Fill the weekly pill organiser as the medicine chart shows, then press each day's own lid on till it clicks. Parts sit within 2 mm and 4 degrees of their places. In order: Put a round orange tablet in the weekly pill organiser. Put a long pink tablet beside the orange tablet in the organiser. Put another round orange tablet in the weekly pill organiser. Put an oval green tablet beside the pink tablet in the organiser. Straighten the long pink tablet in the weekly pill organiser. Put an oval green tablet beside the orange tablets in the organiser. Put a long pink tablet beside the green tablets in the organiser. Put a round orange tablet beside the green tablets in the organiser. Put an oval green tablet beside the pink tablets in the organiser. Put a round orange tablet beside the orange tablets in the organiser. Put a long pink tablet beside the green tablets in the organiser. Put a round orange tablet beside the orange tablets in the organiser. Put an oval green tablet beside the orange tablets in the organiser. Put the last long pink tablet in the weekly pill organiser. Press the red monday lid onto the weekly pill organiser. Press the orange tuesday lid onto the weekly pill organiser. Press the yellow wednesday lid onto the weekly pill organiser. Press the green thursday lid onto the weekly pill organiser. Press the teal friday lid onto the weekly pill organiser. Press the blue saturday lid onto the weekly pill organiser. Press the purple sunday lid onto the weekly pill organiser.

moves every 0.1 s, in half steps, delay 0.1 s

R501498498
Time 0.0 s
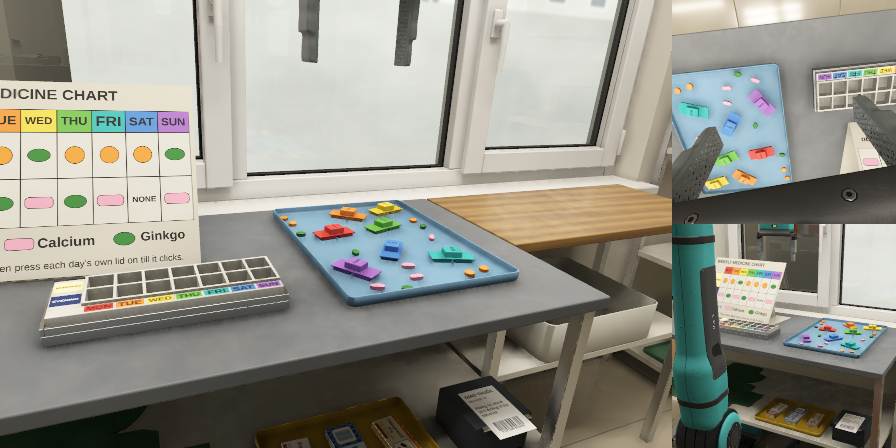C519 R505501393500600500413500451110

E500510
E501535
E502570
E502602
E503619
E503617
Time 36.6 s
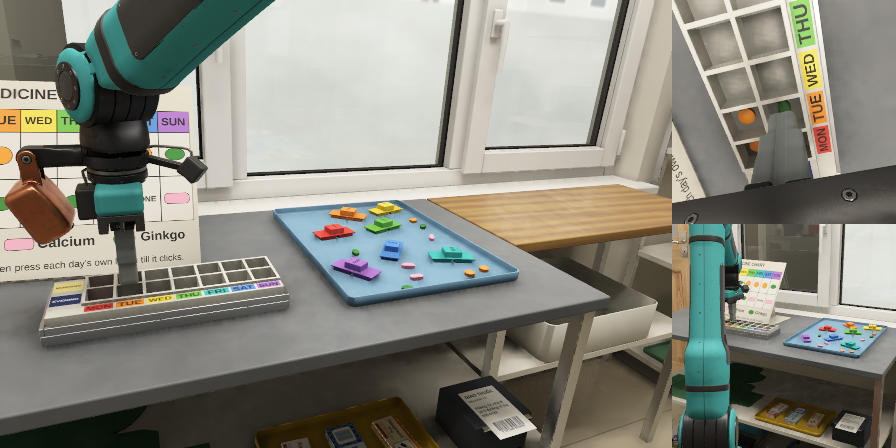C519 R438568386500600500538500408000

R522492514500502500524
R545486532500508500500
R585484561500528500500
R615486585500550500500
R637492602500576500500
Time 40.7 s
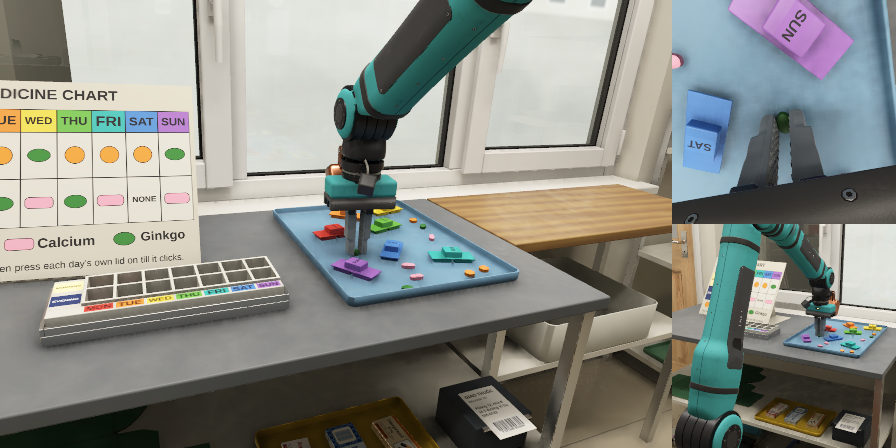C519 R511578442500600500404500473011

R471426479500472500500
R439418459500450500500
R401432435500424500500
R378456418500408500500
R366480411500394500500
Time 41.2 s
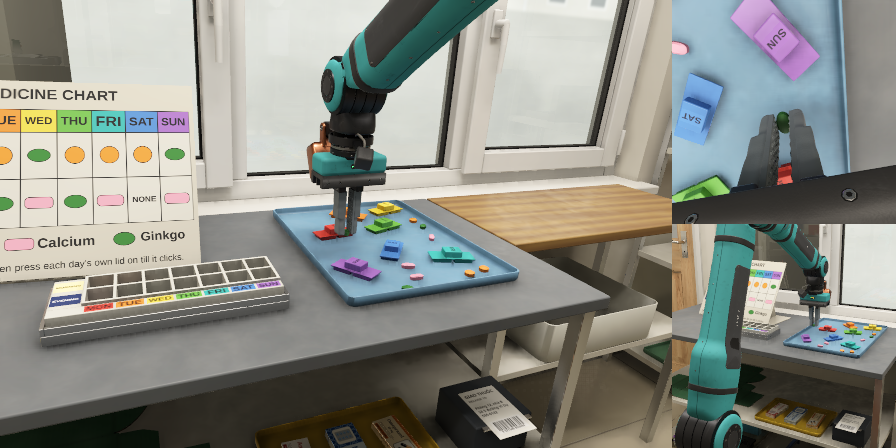C519 R501566436500600500415500448011

R364492409500388500500
R363496409499384501500
R363498409498384501500
R362498408498384501500
R359498407498388501500
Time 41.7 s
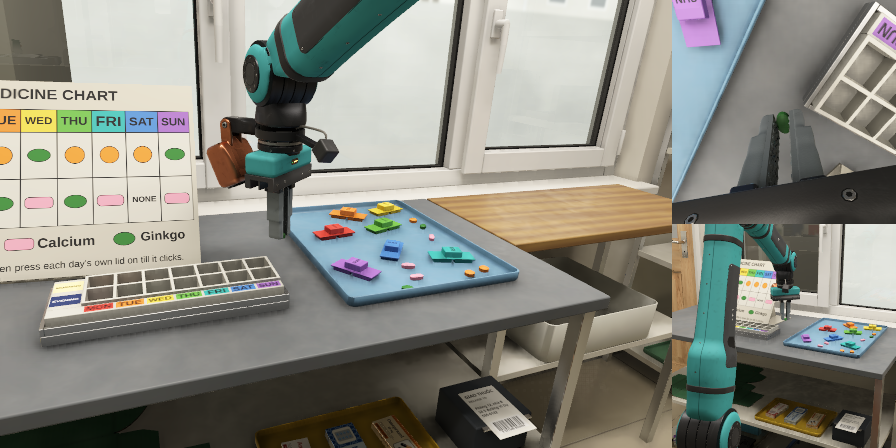C519 R478564421500600501466501406011

R361500407498398500500
R366502410498414502500
R379510420500438502500
R400516433500462502500
R430526455499480502500
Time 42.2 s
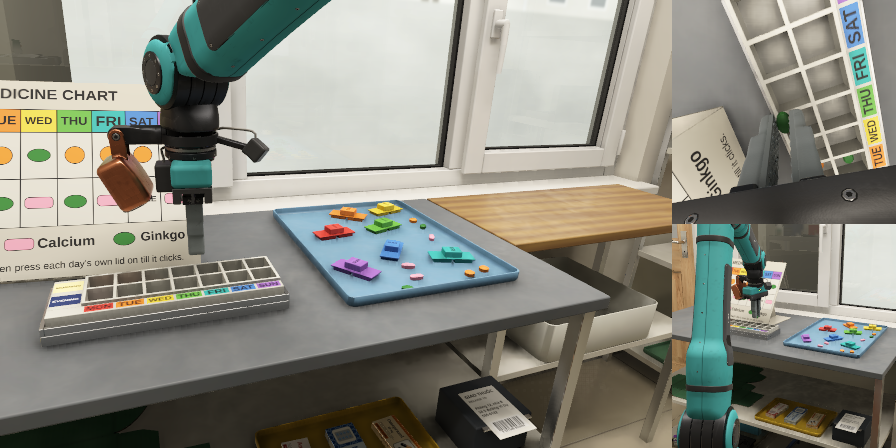C519 R449565402500600500533500405011

R461532473
R483526489
hold
R499504497
hold
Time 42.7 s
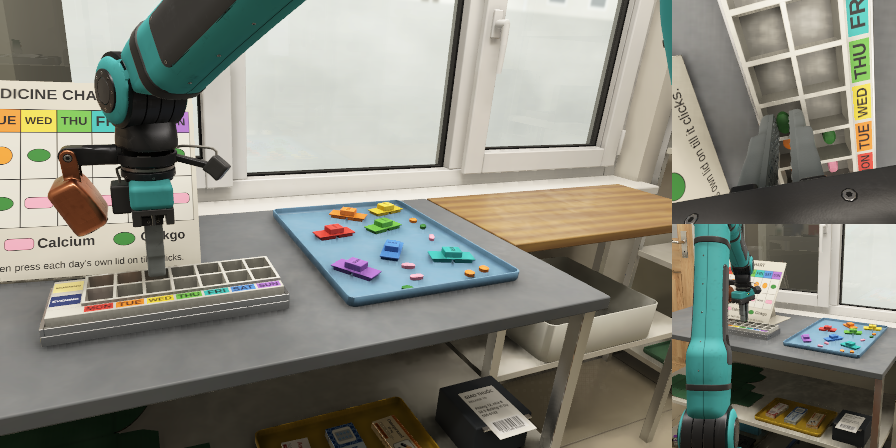C519 R442570398500600500538500408011

hold
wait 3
R504498502
hold
hold
R504496500500500500510
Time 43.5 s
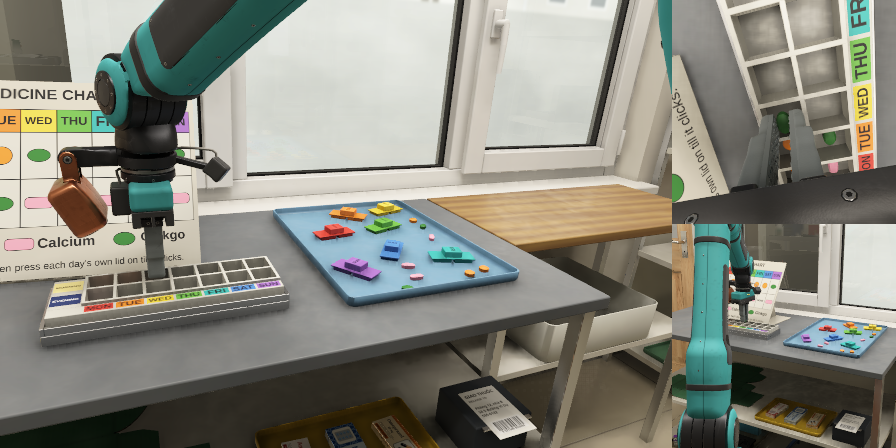C519 R442570398500600500538500408011

R503496499500500500506
hold
hold
R493494495500500500490
R478486491
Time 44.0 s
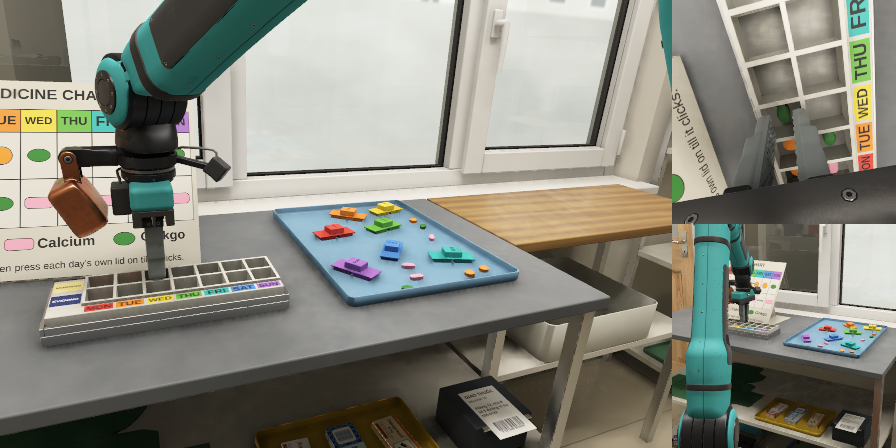C519 R442570398500600500538500408003

R463486485
R457492482
R465500486500500500495
R478502491
R492508494
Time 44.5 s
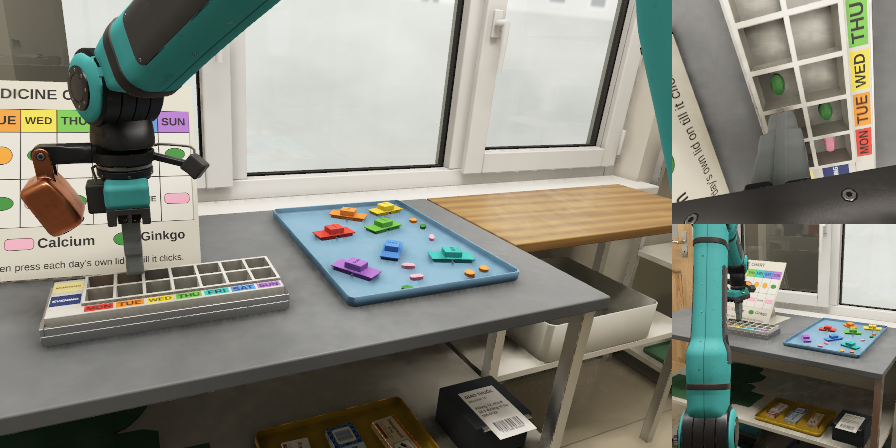C519 R435569395500600500538500408000

R499518497
R501524498
R502522501
R502514501
R503506499
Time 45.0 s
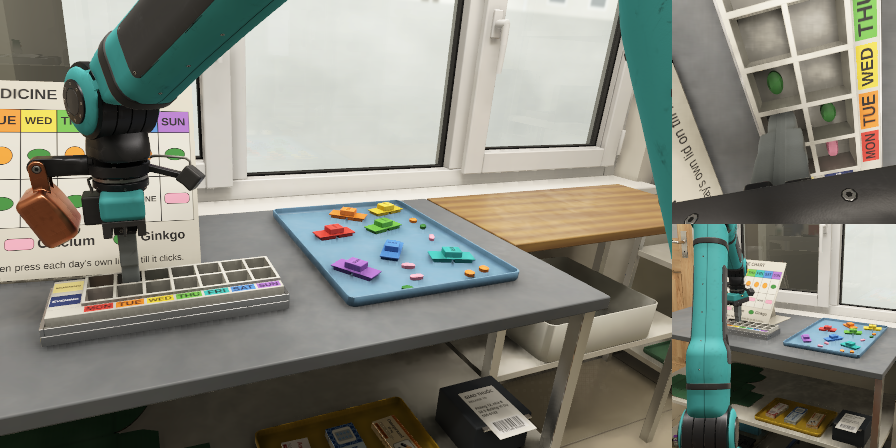C519 R435573395500600500538500408000

hold
R499498497
R499498497
hold
R501496498
R503490499
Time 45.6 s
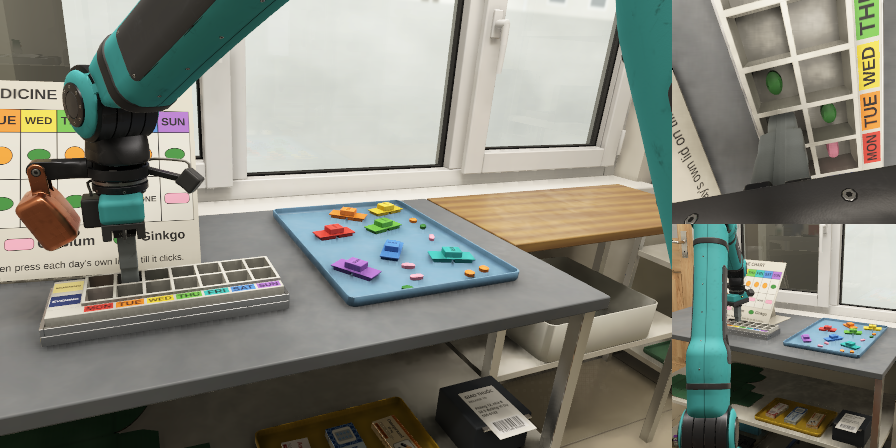C519 R434574395500600500538500408000

R503480499
R503464499
R512460503
R528466510
R541480515
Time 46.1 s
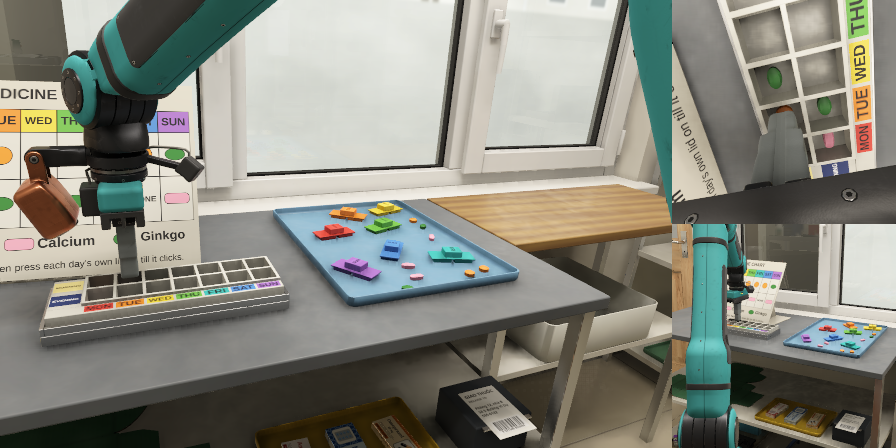C519 R436569395500600500538500408000

R549492518
R541498515
R528500511
hold
hold
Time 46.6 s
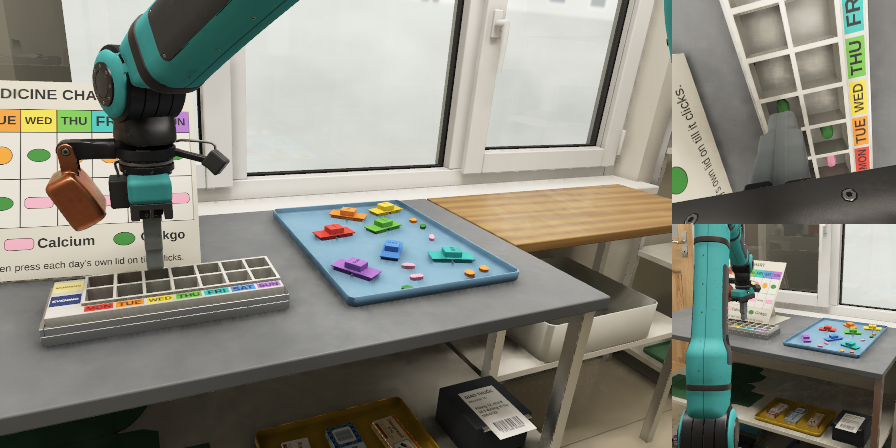C519 R442568398500600500538500408000

hold
hold
R522490505500500500522
R547484511
R589482521
R622484529500502500500
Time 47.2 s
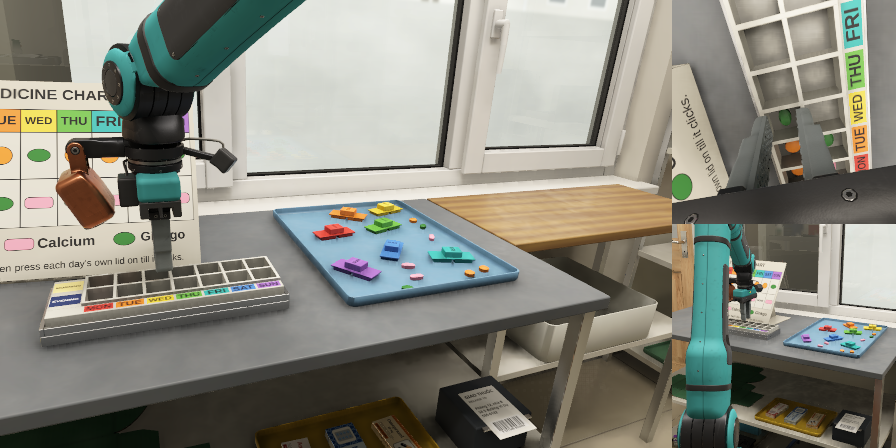C519 R446567399500600500538500408022

R648490535
R662496538500504500500
R667496540500504500500
R669498540500506500500
R671498540501506498500
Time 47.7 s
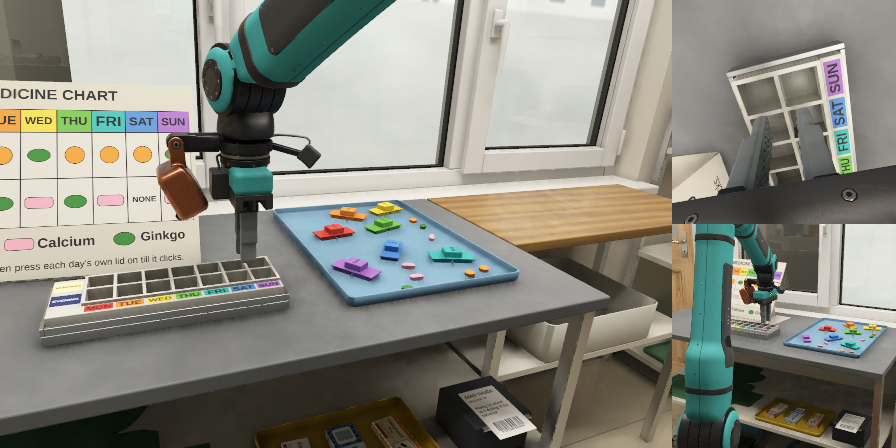C519 R477566406499600499536500407022

R671498540501506498500
R671498540501506498500
R670496541
R668498541501504498500
R662500540503504499500
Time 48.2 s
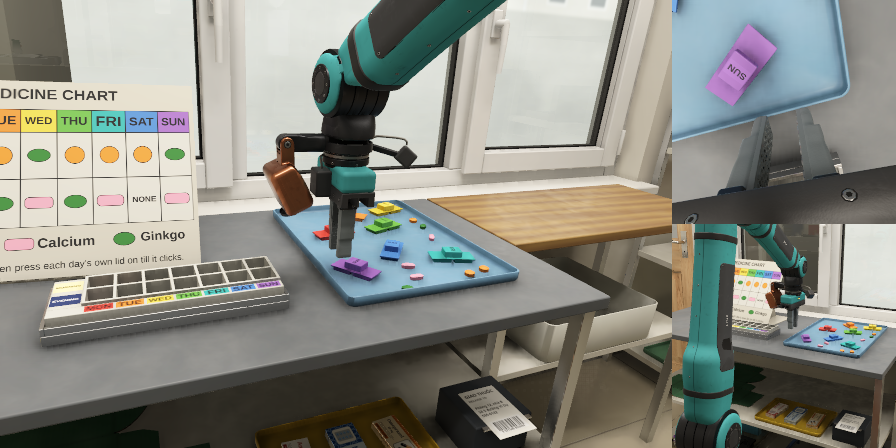C519 R510566414499600499533500405022

R649508535
R628518528501504498500
R592530520
R559536513
R531530508
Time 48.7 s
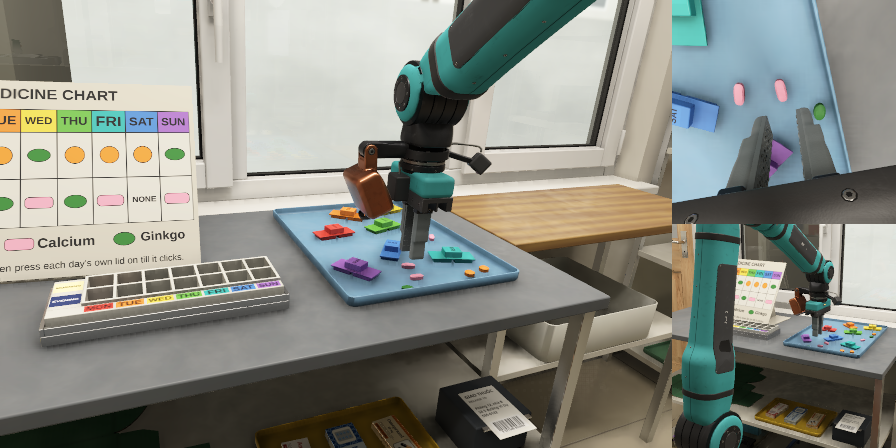C519 R533570420499600500530500405022

hold
hold
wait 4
R499498497
R497498497
hold
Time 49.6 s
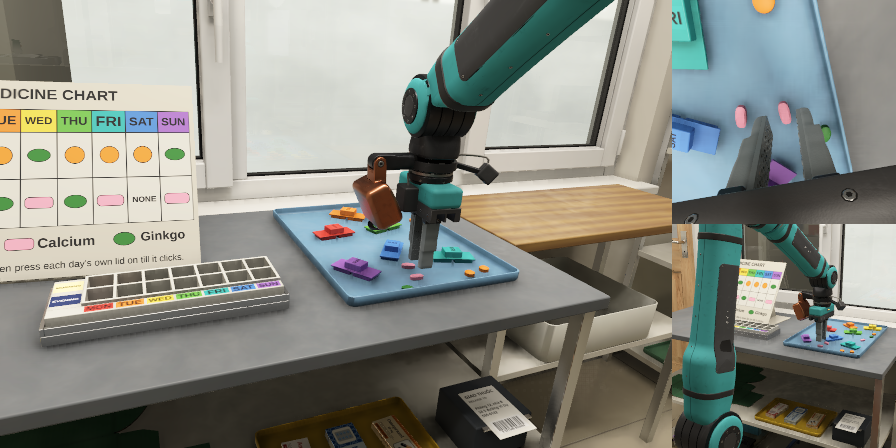C519 R534572421500600500530500405022

hold
hold
hold
R499516497
R499532497500498500500
R499538497
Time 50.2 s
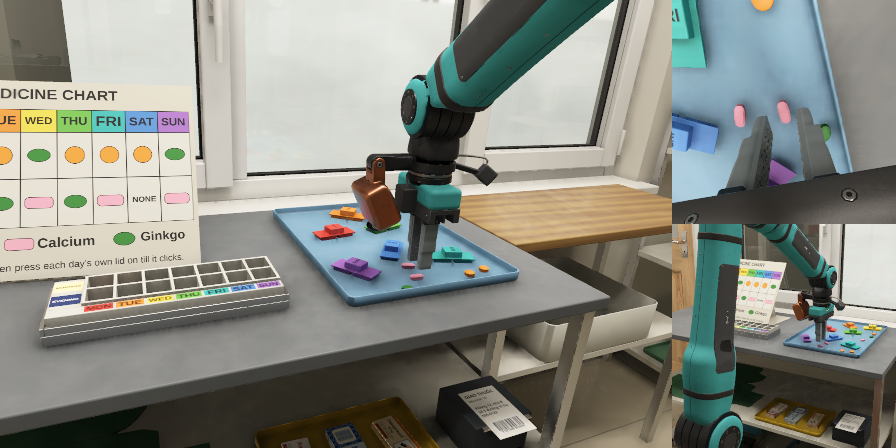C519 R534574420500600500531500405022

R498530499
R499516497
R499506497502500501485
hold
R501498498
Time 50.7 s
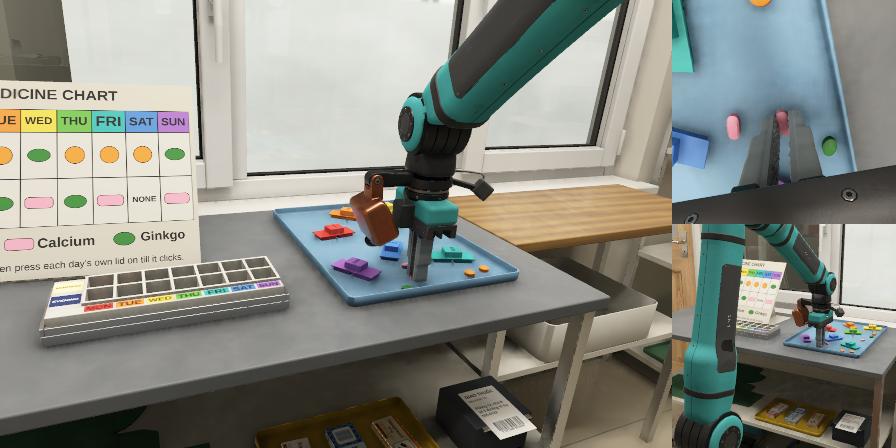C519 R534578420500600500531500405009

hold
R501494498
R501472498
R493446496
R459424484500498500500
R418418469
